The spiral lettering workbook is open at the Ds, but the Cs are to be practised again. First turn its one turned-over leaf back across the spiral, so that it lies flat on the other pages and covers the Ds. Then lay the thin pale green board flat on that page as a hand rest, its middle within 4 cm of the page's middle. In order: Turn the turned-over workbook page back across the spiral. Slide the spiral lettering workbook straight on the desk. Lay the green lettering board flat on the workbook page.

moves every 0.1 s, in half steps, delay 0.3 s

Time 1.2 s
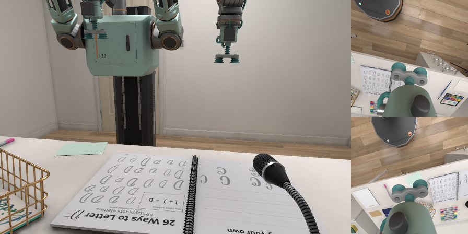C515 R437489440500600500599500484040e383415486 L540507434500600500599500485040e486412470

hold
L501502498
L506510487503504497500
L514522471506508494500e515516480
L521538450508512490500e529524470
L525552428508514488500e535538459
L524564411508516488500e542554451
L523574398505516487500e550564447
L519578390500514487500e554572449
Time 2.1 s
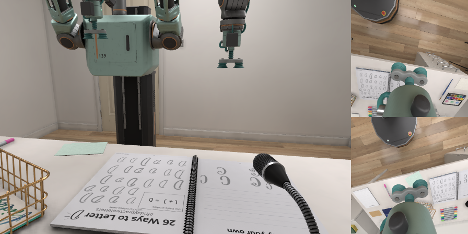C515 R437489440500600500599500484040e383415486 L543511428505600504598496480040e490416466

L516578387497508490500e557580452
L517574391494502494500e559586457
L520566401489496494500e559584465
L523554415487488495500e555578477
L529540434485484499500e550572484
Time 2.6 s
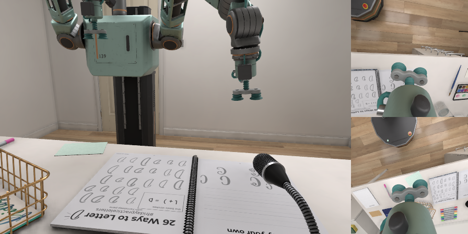C515 R437489440500600500599500484040e383415486 L549531401515599508594488468040e504434452

L533530452487482500500e545562492
L535520466489482501500e538552494
L531512479491484501500e527536497
L521508488494490500500e521524501
L510504495496494499500e509510503
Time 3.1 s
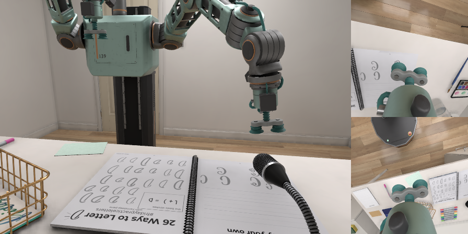C515 R437489440500600500599500484040e383415486 L556545380517599501597484480040e519456446

L503500499498498499500
hold
hold
R496500501 L502502501
R475500504 L506518502
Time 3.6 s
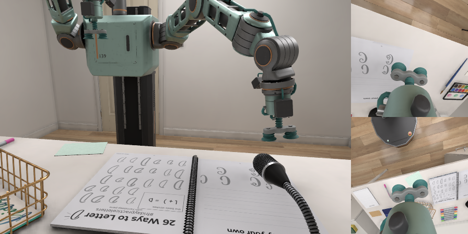C515 R437489440500600500599500484040e383415486 L561547376516599498598483489040e524462445

R451498508 L512536502
R430498512 L516552501
R417500514 L517558500500500500460
R411500513 L515554501
R406500514 L512548502
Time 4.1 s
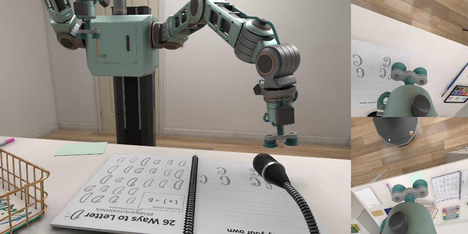C515 R430489441500600499599500484040e377414487 L563552377516599498598483489040e524465445

R404498515 L508538501
R406498516 L506526500
R411500513e429502526 L503514499
R418500512 L500502500
R431500510 L499480502499500497500
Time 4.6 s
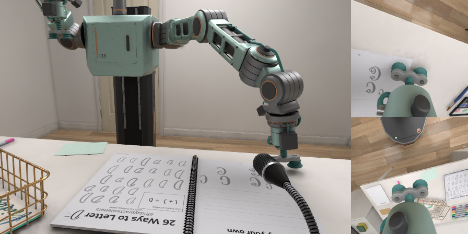C515 R405489445500600499599500484040e356411492 L567566377516599499598483489000e527479445

R446500509 L499464508498500493500
R470498507 L499452527497496490500
R490498503 L498448548499492491500
L498450561501488492500
L495454562501488492500
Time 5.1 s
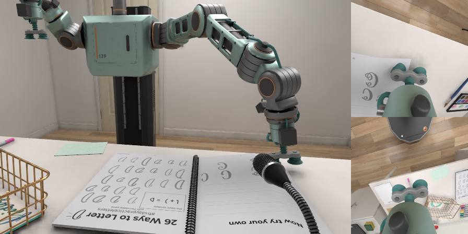C515 R386489448500600500599500484040e340411500 L566562378520598498597480489000e526475444

L491456550501492490500
L488460534501494490500
L492476516
L498492506
hold
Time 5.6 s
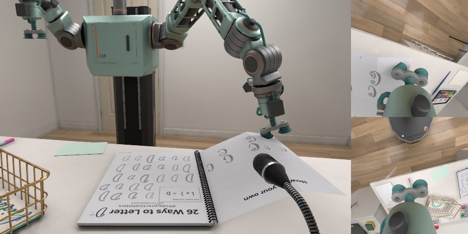C515 R386489448500600500599500484040e340411500 L565549393529596499596471498000e523450449

hold
hold
hold
hold
hold
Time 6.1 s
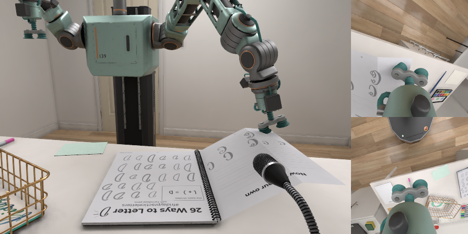C515 R386489448500600500599500484040e340411500 L564547394530595500595470499000e521446450

hold
hold
hold
hold
hold
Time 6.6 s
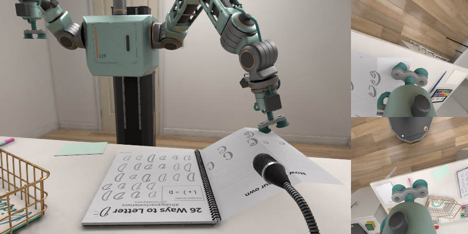C515 R386489448500600500599500484040e340411500 L564547394530595500595470499000e521446450

hold
L490480499501500492500
L479460499500500481500
L466444499500500475500
L456438499502500471500
L446438498501500466500
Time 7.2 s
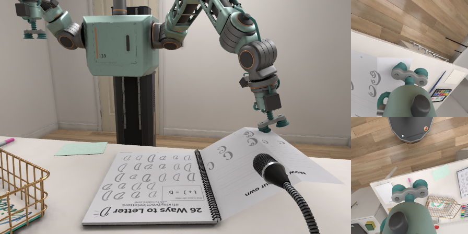C515 R386489448500600500599500484040e340411500 L564545394532595500595468499000e519445449

L441442499501500466500
L435448499503500467500
L431456497504498465500
L429464498502498465500
L425470497502500465500
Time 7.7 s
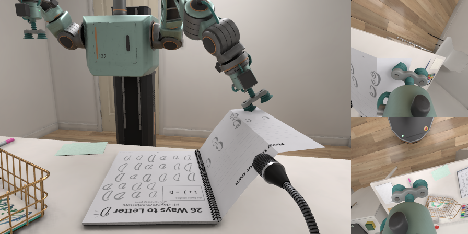C515 R386489448500600500599500484040e340411500 L551529393557582500582443499000e496437450

L425478497502500465500
L423486497501500466500e411554505
L427494498502500469500e430560501
L433502498502498469500e444568502
L443506499501498473500e458568498
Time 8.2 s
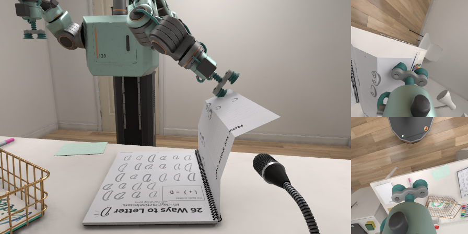C515 R385489448500600500599500484040e340411500 L532520393580559501559420498000e468443451

L456508499501500479540e469558498
L477506500
L494502500499500496500
hold
hold
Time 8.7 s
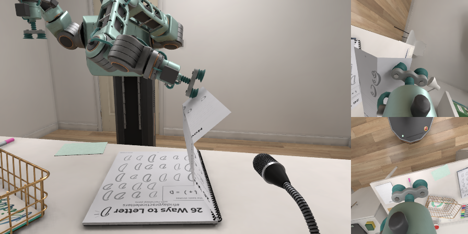C515 R385489448500600500599500484040e340411500 L514519392593537502537407497000e454459452

hold
L500500500
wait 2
L500500517e506484500
L499500534e512468502
L498498548e510458508
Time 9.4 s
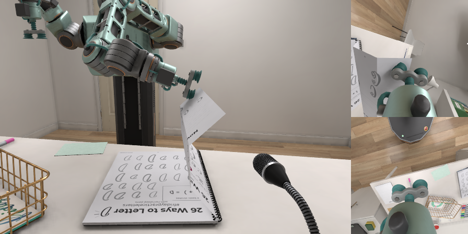C515 R385489448500600500599500484040e340411500 L513520392594535502535407497040e453461452

L497498556
L498500554e509458511
L499500546e518466504
L500500525e515482499
L499500508
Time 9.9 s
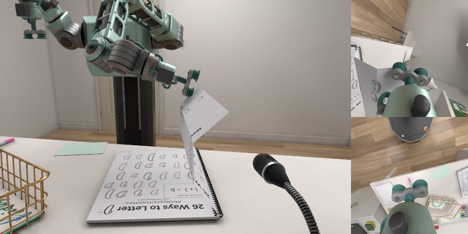C515 R386489448500600500599500484040e340411500 L513520402594535502535407497040e455452453

hold
L500500500
hold
hold
L497508501501500509500
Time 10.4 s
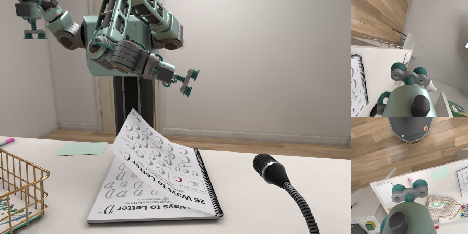C515 R386489448500600500599500484040e340411500 L513520408593536502536407497040e457448454

L495518502502500520500
L495524502499502527500
L495528502500502532500
L492530504501502534500
L490532505500502536500
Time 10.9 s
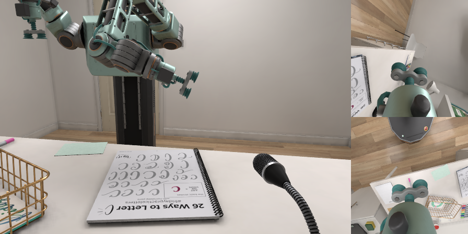C515 R385489448500600500599500484040e340411500 L512522408591542502542409496040e460445454

L490532505500502538500
L492532504501500539500
L492532504501500539500
L492532504500502536500
L492532504500502536500
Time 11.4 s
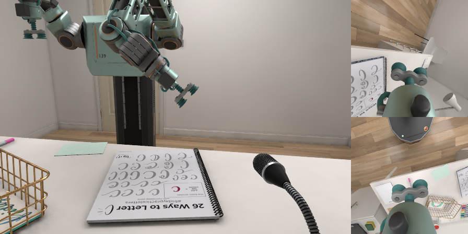C515 R385489448500600500599500484040e340411500 L510530409573568500568427496040e475435453

L492532504500502536500
L492530504500502538500
L492530504500502538500
L492532504500502536500
L493534502500502536500
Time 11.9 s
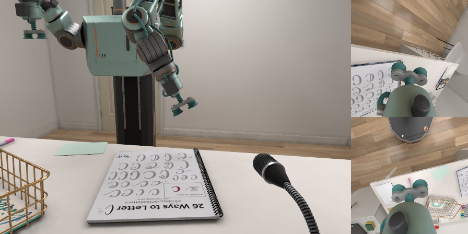C515 R385489448500600500599500484040e340411500 L508539410546589500589454494040e495432453

L493532502502502537500
L492534504500502536500
L492546504500502525500
L492556504499500515500
L493558502
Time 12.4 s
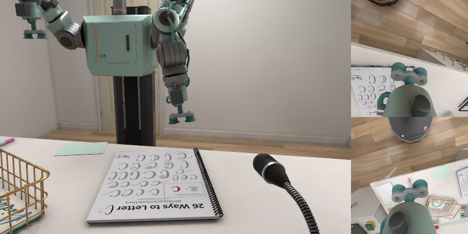C515 R385489448500600500599500484040e340411500 L506548411513599500599487493040e516435454

L494552498499500502500
L496538488
L498526480
L499514472
L497504465
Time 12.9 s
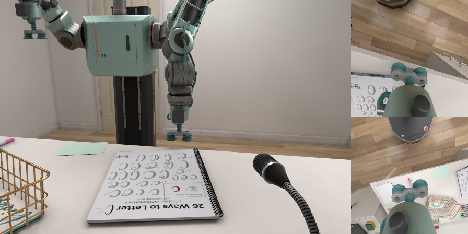C515 R385489448500600500599500484040e340411500 L504563411500600500600500492040e522445450

L498500463
L497498467
L498498480
hold
hold
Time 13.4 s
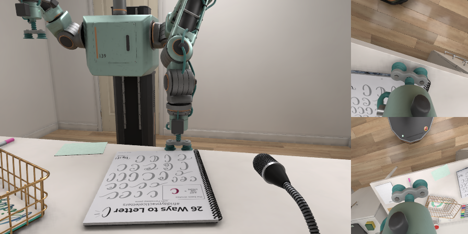C515 R386489448500600500599500484040e340411500 L503566403500600500600500492040e518451447

L500500500
L499496502
L494478506
L483456513e507466515
L460444518
L439446517502498501500
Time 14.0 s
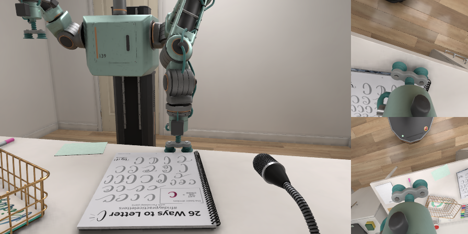C515 R386489448500600500599500484040e340411500 L503566401500600500600500492040e517451446

L420454512502496501500
L408462510500494500500
L400470508501494498500
L398476507502494501500
L398484507502494501500
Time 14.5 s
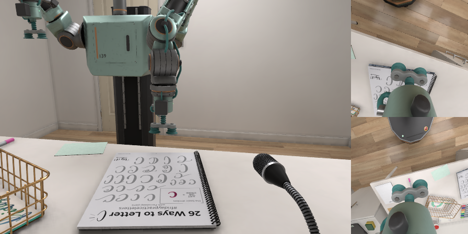C515 R386489448500600500599500484040e340411500 L490553404500600500600500493040e513441450

L397488504500494500500
L396492502500494500500
L398494503500494500500
L399498503499494502500
L408500502499496502500
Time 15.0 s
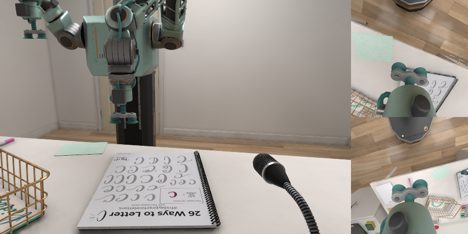C515 R386489448500600500599500484040e340411500 L462547406500600500600500499040e496439449

L423502503
L440504502
L466502501
hold
hold
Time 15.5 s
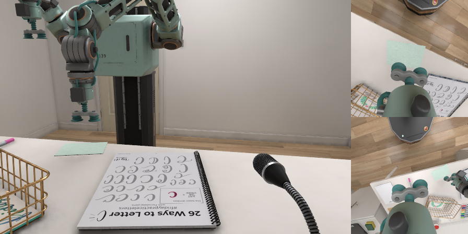C515 R385489448500600500599500484040e340411500 L437546406500600500600500504040e478444448

hold
L502520501
L506542502
L508556503
L508562503500498500460
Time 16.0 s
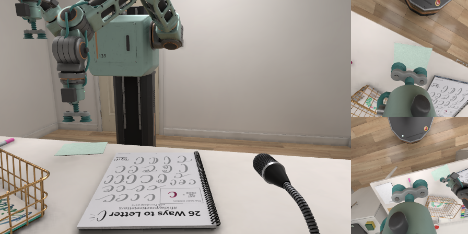C515 R386489448500600500599500484040e340411500 L432547406500600500600500503040e475445449

L506558502e501544485
L504550501
L504540501
L502528501
L500514500
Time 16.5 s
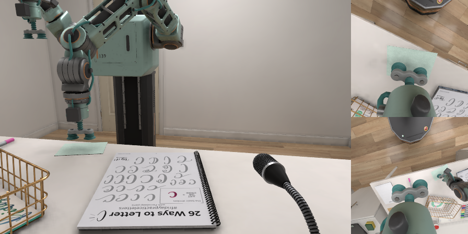C515 R385489448500600500599500484040e340411500 L434561407500600500600500504040e474455445

L500500500
L506478496
L515458486
L535448472
L552448459
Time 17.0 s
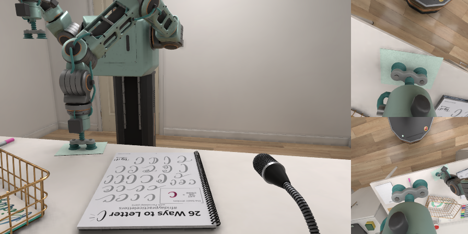C515 R385489448500600500599500484040e340411500 L434567407500600500600500504000e473459444

L568458445
L577468438
L580476435
L582480433
L582486433
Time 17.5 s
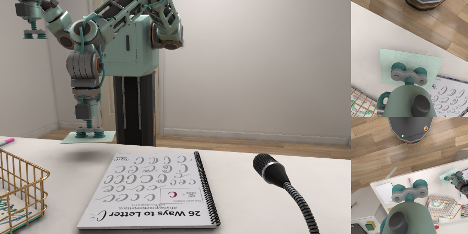C515 R385489448500600500599500484040e340411500 L445555398500600500600500504000e481452445

L582492433
L582500433
L582504433
L579508436
L571514442
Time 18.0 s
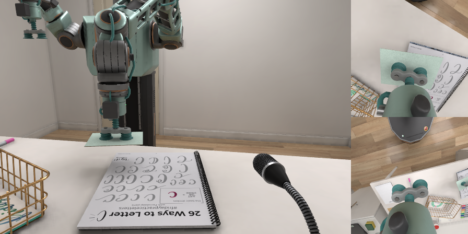C515 R385489448500600500599500484040e340411500 L468550380500600501600500504000e488455443

L554522455
L538528469
L520518484
hold
hold
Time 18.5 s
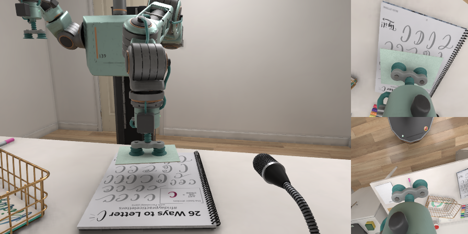C515 R386489448500600500599500484040e340411500 L488553364500600501600500504000e491473439

hold
L500516500
L500532500
L500538500
L500534500
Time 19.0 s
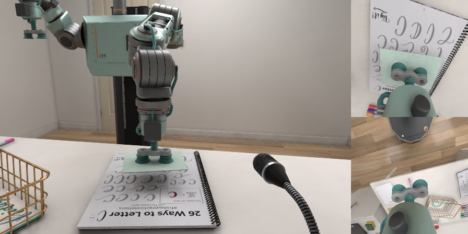C515 R385489448500600500599500484040e340411500 L490555362500600500600500504000e491478439

L499528502
L499520502500500500530
L500510500
hold
hold
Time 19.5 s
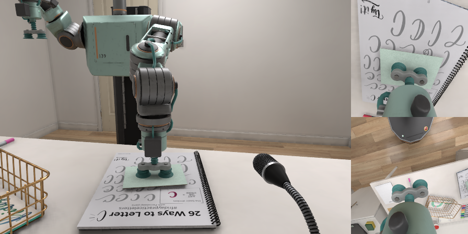C515 R385489448500600500599500484040e340411500 L490564362500600500600500504000e491486439

hold
hold
L502496501
L503476503
L507450505
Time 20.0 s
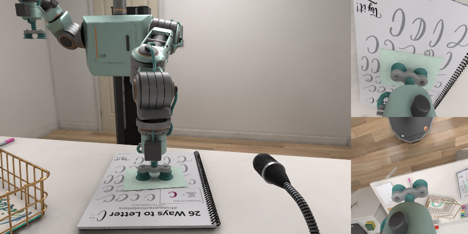C515 R385489448500600500599500484040e340411500 L490565362500600500600500504040e490488439

L517428512
L530420523
L547422535500500500500
L557428543
L565440546
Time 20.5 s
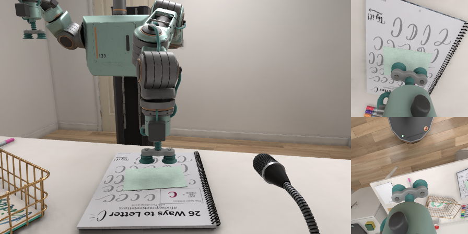C515 R385489448500600500599500484040e340411500 L493554364500600500600500504040e493475439

L563454545
L556466541e550452526
L544476532
L524488517
L507496505
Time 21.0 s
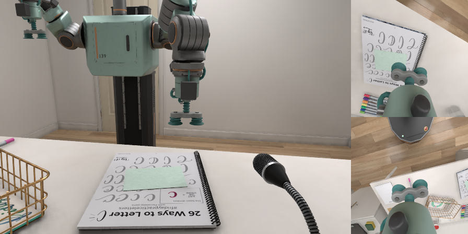C515 R386489448500600500599500484040e340411500 L509538376500600500600500504040e508449445

hold
hold
hold
hold
hold
